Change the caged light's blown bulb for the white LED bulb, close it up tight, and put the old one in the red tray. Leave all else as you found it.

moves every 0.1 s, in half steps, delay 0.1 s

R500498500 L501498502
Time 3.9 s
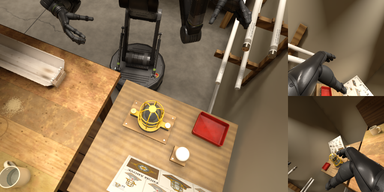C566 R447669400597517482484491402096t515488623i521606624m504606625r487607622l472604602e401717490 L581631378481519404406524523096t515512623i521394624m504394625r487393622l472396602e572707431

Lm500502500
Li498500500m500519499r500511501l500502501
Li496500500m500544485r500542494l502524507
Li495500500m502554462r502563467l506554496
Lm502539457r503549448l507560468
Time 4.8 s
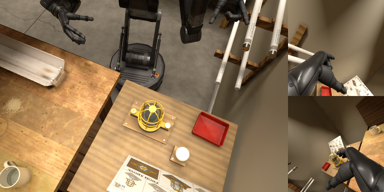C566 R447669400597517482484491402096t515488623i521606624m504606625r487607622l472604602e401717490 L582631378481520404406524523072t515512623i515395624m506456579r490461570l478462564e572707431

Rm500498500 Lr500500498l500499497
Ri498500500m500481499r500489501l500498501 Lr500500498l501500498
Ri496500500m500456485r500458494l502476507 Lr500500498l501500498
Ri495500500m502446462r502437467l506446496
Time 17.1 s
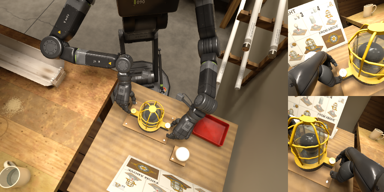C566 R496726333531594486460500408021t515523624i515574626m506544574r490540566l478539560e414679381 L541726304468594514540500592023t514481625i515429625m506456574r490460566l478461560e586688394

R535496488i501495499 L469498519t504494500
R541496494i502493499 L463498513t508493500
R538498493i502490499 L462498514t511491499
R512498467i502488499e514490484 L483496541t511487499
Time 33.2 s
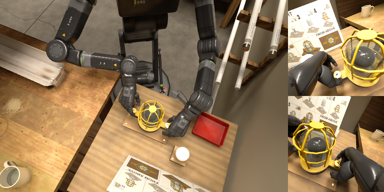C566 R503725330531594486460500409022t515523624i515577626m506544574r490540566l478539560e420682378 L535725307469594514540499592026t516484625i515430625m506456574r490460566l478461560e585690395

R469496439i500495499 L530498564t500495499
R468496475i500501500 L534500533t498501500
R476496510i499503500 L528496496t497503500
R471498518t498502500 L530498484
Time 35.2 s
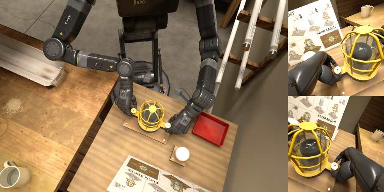C566 R498725327531594486460500408014t515527624i515568625m506544574r490540566l478539560e417680379 L539725309469594514540500592013t515473624i515434625m506456574r490460566l478461560e589692398

Rt500501500i500496500 Lt500498499i500502499
Ri500499500 Lt500492498i501509497m500500498r500500498l501500498
Rt501507498i501493498m500500499r500500499l501501499 Lt501485496i502515495m500500497r500500497
Rt501514496i502487496m500500497r500500497l501501497 Lt502482495i503517495m500500497r500500497l501499497
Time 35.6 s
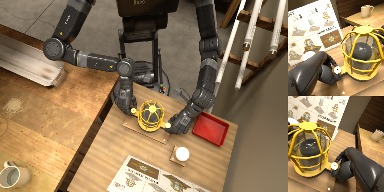C566 R498725327531594486460500408012t515528624i515566625m506544574r490540566l478539560e417680379 L539725309469594514540500592011t515472624i515436625m506456573r490460565l479461559e589692398

Rt502518494i503483494 Lm500500497r500500497
Rm500500497r500500497l501500497 L499496503m500500497r500500497l501500498
R501496502m500500497r500500497 Lm500500497r500500497l500500498
R501494502t501517495m500500497r500500497l500500498 L499494503m500500497r500500497l500500498
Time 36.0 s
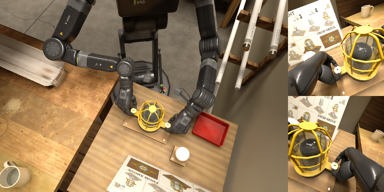C566 R498725328531594486460500408010t515530624i516564625m506544570r490540562l479539556e416680379 L539725309469594514540500592010t515471624i517436625m506456569r490460561l479460556e589692398

Rm500500497r500500497l500500498
R501494502 L501494502m500500497r500499497l500499498
R499494503t502517495i502484495m500500497r500501497l500501498 L501494502
R499494503 L501494502t504483495m500500497l500499498
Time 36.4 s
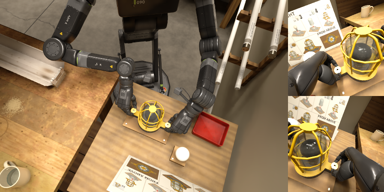C566 R498725327531594486460500408010t515530624i516564625m506544567r490540559l479539554e417680379 L539724309469594514540500592010t514471624i517436625m506456566r490459558l479460553e589692398

R499494503m500500497l500501498 L501494502
R501490502m500501498r499501499e499490494 L501490502m500499498r500499499l500499499
R501486502 L501486502
R501482502 L499482503
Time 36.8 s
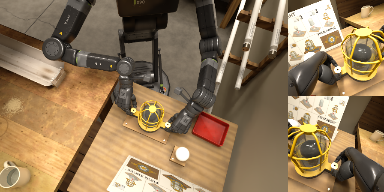C566 R498723327531594486460500409010t515530624i516564625m506544563r490541557l478541552e416679378 L539723309469594514540500592010t516471624i517436625m506455563r490459557l478458551e589691397

R499480503r500501499l500501499 L499480503r499499499
R501478502 L501478502
R501480502 L502480503
R501486502 L502486503
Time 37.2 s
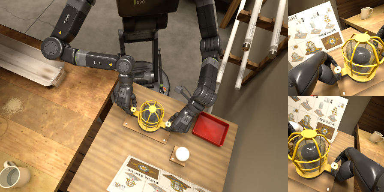C566 R498720327531594486460500409010t515530624i516565625m506545563r490542556l478542551e416678378 L539720309469594514540500592010t516471624i517436625m506455563r490458556l478458551e590690397

hold
hold
hold
R482500509 L500498526500506500500
R462500514 L500498554500514500500
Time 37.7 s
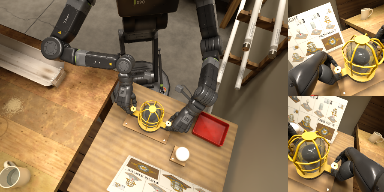C566 R498719327531594486460500408010t515530624i516565625m506545563r490542556l478542551e416677377 L539719310469594514540500592010t516471624i517436625m506455563r490458556l478458551e590690397

R442504520500498500500 L503500581500522500500
R437508523 L502500595498528501500
R440522521 L504504601501530502500
R453536515e460490534 L504512597501528502500
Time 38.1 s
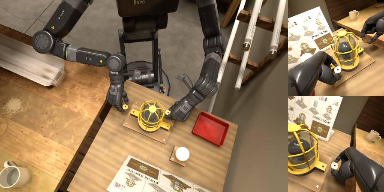C566 R487721331532594487460500408010t515530624i516565625m506545563r490542556l478542551e407675383 L539719325471594517553501585010t516471624i517436625m506455563r490458556l478458551e596695404

R467550511e475498525 L504536575501522502500
R479556508 L504560552500516500500
R492554505 L502572527
R497546502 L502566511
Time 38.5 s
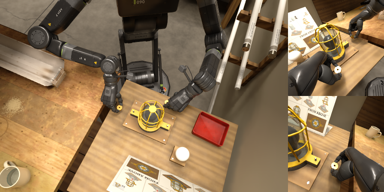C566 R480731333532594487461500408010t515530624i516565625m506545563r490542556l478542551e401675389 L540727339474594521564501577010t516471624i517436625m506455563r490458556l478458551e601700413

R501534502 L500552504
R501524502 L499532503
L501514502500500500500
R501502502t503517495r500501500
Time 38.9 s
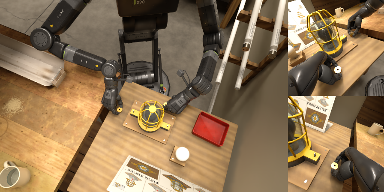C566 R480738333532594487460500408010t515530624i516565625m506545563r490542556l478542551e402678390 L540737339474594522565500576010t516471624i517436625m506455563r490458556l478458551e600703417

hold
hold
hold
Rt501512496i502487496 Lt502487496i500513496r500499500
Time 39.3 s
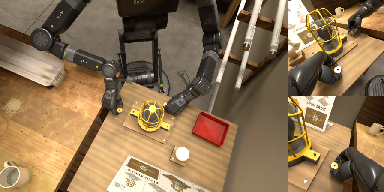C566 R480738333532594487460500408010t517530624i516565625m506545563r490543556l478542551e402678390 L540737339474594522565500576010t516471624i517436625m506455563r490458556l478458551e599703417

Rt500504499i500496499 Lt501495499i500504499r500499500
Rt500499500i500501500 Lt500501500i501500500r500501500
Rt500499500i500501500 Li501499500r500501500
Rt500499500i500502500 Lt500502500i501499500
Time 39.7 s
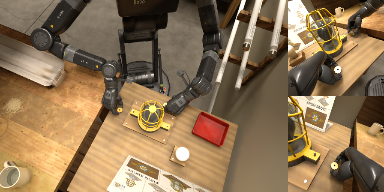C566 R480738333532594487460500408012t517528624i515566625m506545563r490543556l478542551e402678390 L540737339474594522565500576012t516472624i517434625m506455563r490458556l478458551e599703416

Rt500498500i500502500 Lt500502500i500498500
Rt500494500i500506500m500500502r500499501l500499501 Lt500506500i500494500m500500502r500500501l500501501
Rt499491500i500508500m500499505r500500503 Lt499509500i499491500m500501506r500502503l500500503
Rt499492500m500500506r500498506l500499504 Lm500502507r500501506l500501504
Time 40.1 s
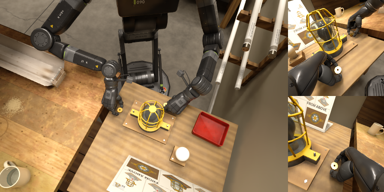C566 R480738333532594487460500408019t516524624i515571625m506545564r490542557l478541551e402678390 L540737339474594522565500576019t516476624i517430625m506455564r490458557l478459552e599703416

Rm500500506r500499503l501499503 Li499496500m500501507r500501504
Rm500500505r500497504l501499506 Lm500500505l501503504
Ri500501500m500499504r500498503 Lm500499504r500500502l501502503
R501494502r500499503l500499504 L502494503r500500502l501501503
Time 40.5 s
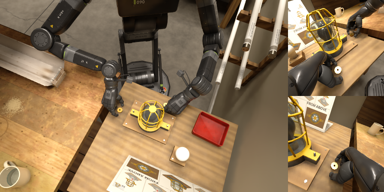C566 R480738333532594487460500408027t516518624i515575625m506544572r490540562l479540557e402678390 L540737339474594522565500576027t515482624i516424625m506457573r490460562l478461557e599703416

R501476502r500500502l500500502 L502476503m500500501r500500502
R501454502m500500501 L504454510498502501500r500500502
R501428502r500501501e489470490 L516442530490508504500r500500502l500500501
R501410502r500501501e489462486 L531448558483514506500r500500502
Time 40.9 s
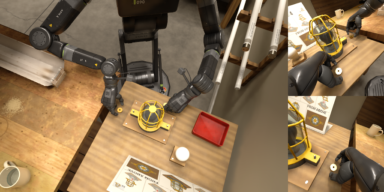C566 R480732332532594487460500408027t515518624i515576625m506543574r490539565l478539559e401677390 L540732340474594521565501576027t515482624i516424625m506456574r490460565l479461559e600702416

R502394503e489458483 L543464581476520510500
R503390505e492460484 L548480593474524511500
R502386503e495456480 L551490598472526512500
R503384501 L550492596472526512500
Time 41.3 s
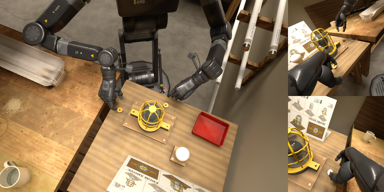C566 R480712333532594486460500408027t515518624i515576625m506543574r490540566l478539559e399669387 L548725355470595510574517565027t515482624i516424625m506456574r490460566l478461560e611702430

R508388497500496500500 L541494578478522509500
R517390494501492502500 L531494558484516508500
R540406485501484502500 L516496530492510505500
R564422474501476502500 L506500513497504502500
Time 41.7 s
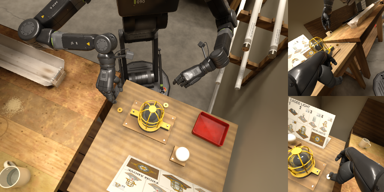C566 R482691332532594488463500407027t515518624i515576625m506543574r490540566l478539559e400662382 L556724369465594500580530551027t515482624i516424625m506456574r490460566l478461560e620700448

R584450464500468504500
R593474461500464504500e566490447 L500500500
R596490461500462504500
R597496463499460503500
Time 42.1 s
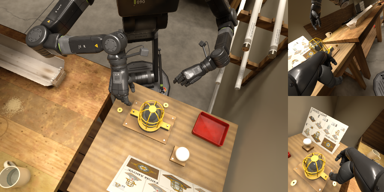C566 R499682326531595495484500401027t515518624i515576625m506543574r490540566l478539559e411659372 L556724369465594499581531550027t515482624i516424625m506456574r490460566l478461560e621699450

R592506466499462503500
R584516469499466503500
R557528479498478501500
R527536490499490498500
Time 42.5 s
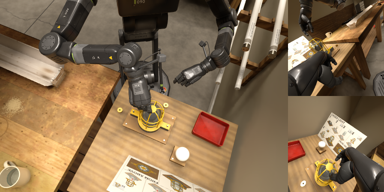C566 R516684319528596503509501400027t515518624i515576625m506543574r490540566l478539559e425659364 L556724369465594500581531550027t515482624i516424625m506456574r490460566l478461560e621699450

R506528499
R498512501
hold
hold
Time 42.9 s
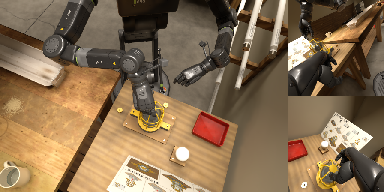C566 R519689318529596504511500401027t515518624i515576625m506543574r490540566l478539559e427661364 L556724369465594499581531550027t515482624i516424625m506456574r490460566l478461560e621699450

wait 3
R496498500 L498498501
hold
R497498502
L498498501
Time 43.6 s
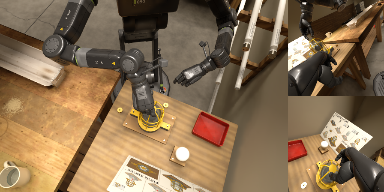C566 R518689318529596503511500401027t515518624i515576625m506543574r490540566l478539559e427662364 L556724369465594500581531550027t515482624i516424625m506456574r490460566l478461560e621699450

hold
hold
R499510503
R499520503498498501500
R499528503e497504502
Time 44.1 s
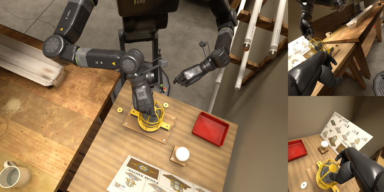C566 R518690318529596503511500401027t515518624i515576625m506543574r490540566l478539559e427662364 L556724369465594500581531550027t515482624i516424625m506456574r490460566l478461560e621699450

R498524501e497504502
R498514501
hold
hold
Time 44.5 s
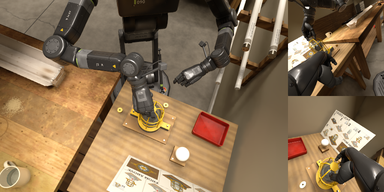C566 R518694318529596503512500401027t515518624i515576625m506543574r490540566l478539559e426663365 L556724369465594500581531550027t515482624i516424625m506456574r490460566l478461560e621700450

R499498503
hold
Rt500505500i500496500
hold
Ri500496500
Rt500503500i500496500
Ri500496500
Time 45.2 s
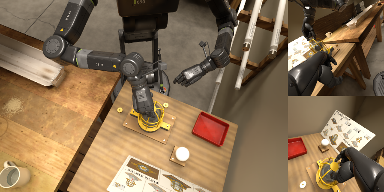C566 R518694318529596503512500401021t516522624i515572625m506543574r490540566l478539559e426663365 L556724369465594500581531550027t515482624i516424625m506456574r490460566l478461560e621700450

Rt500503500i500496500
Ri500496500
R498498501t500499500i500496500
Rt500502500i500498500
Rt500511498i501491498m500500498r500500498l501500498
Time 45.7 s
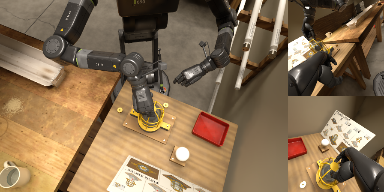C566 R518694318529596503512500401018t516523624i515568625m506543574r490540566l478539559e426663365 L556724369465594500581531550027t515482624i516424625m506456574r490460566l478461560e621700450

Rt501519495i502484495m500500497r500500497
Rt501520494i502482494m500500497r500500497l501500497
Rt502520495i503481494m500500497r500500497
R498494501m500500497r500500497l500500498
R498490501m500500497r500500497l500500498
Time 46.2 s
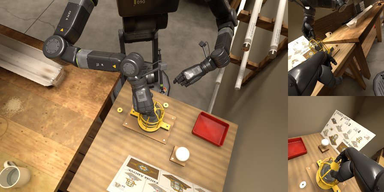C566 R518694318529596503512500401014t515526624i515566625m507543571r490540562l479540556e426663365 L556724369465594500581531550027t515482624i516424625m506456574r490460566l478461560e621700450

R498484501m500500497r500500497l500500498
R499476503
R499468503m500500497r500501497l500501498
R499454503
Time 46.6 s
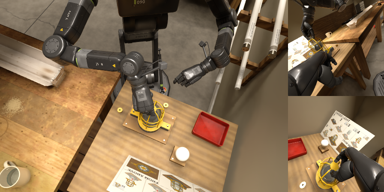C566 R518692318529596503512500401014t515526624i516567625m507544567r490540559l479540554e426662365 L556724369465594500581531550027t515482624i516424625m506456574r490460566l478461560e621700450

R499444503m500500497l500501498
R499434503
R499428503i502481494m500501498r499501499l500501499
R497420502
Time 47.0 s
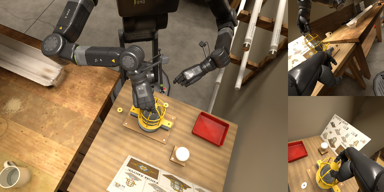C566 R518683318529596503512500401014t515526624i516567625m507544564r490541557l478541552e427658363 L556724369465594500581531550027t515482624i516424625m506456574r490460566l478461560e621700450

R491418501
R481426500m500501500r500502499e492458495
R468434498
R451448497
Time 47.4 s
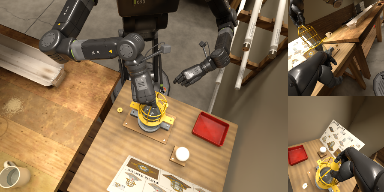C566 R517668318529596503512500401015t515526624i516567625m507545562r490542556l478542551e428651361 L556724369465594500581531550027t515482624i516424625m506456574r490460566l478461560e621700450

R436460495 L497498502
R423472494
R412482491
R405490491
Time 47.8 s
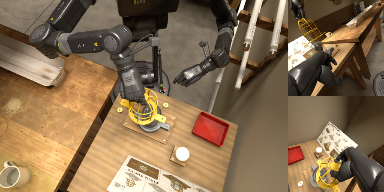C566 R506660317529596503512499401015t515526624i516567625m507545563r490543555l478542551e420647364 L556724369465594500581531550027t515482624i516424625m506456574r490460566l478461560e621700450

R400494491
R400498491
R399498490
R399496490e438494552
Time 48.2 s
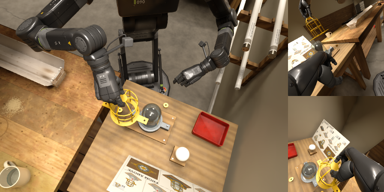C566 R487659314529596503512500401015t515526624i516567625m507545563r490543555l478542551e407648372 L556724369465594500581531550027t515482624i516424625m506456574r490460566l478461560e621700450

R400496491e445490551
R400496491e451490549
R400498491
R402496490
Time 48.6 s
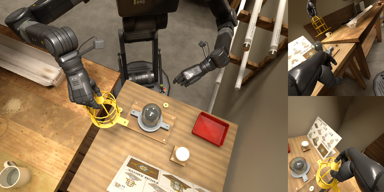C566 R467659312529596503512500401015t515526624i516567625m507545563r490543555l478542551e396647383 L556724369465594500581531550027t515482624i516424625m506456574r490460566l478461560e621700450

R402498490
R401498488
R402500490
R405502491
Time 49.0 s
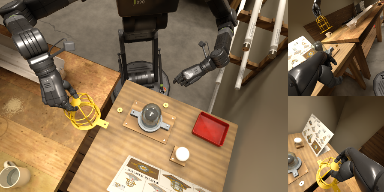C566 R448660310529596503512500401015t515526624i516567625m507545563r490543555l478542551e389646391 L556724369465594499581531550027t515482624i516424625m506456574r490460566l478461560e621700450

R410508492
R419518491t503520494
R429530492
R445546494
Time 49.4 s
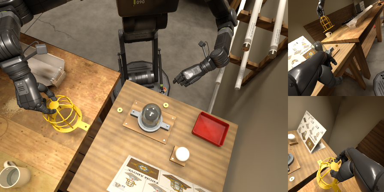C566 R430662308529596503512499401015t515526624i516567625m507545563r490543555l478542551e385645398 L555724369465594499581531550027t515482624i516424625m506456574r490460566l478461560e621700450

R460558496
R474568500
R486574500
R494576501
